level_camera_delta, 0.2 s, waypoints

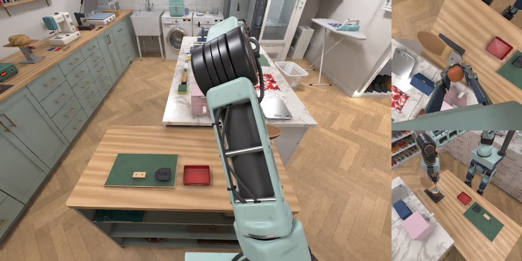R 173 432 622, 16 99 1, -67 12 -73, 32. Base. Camera 765, 0 69 72, 100 0 0

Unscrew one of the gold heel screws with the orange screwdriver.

R500505500499477496468 B500500500
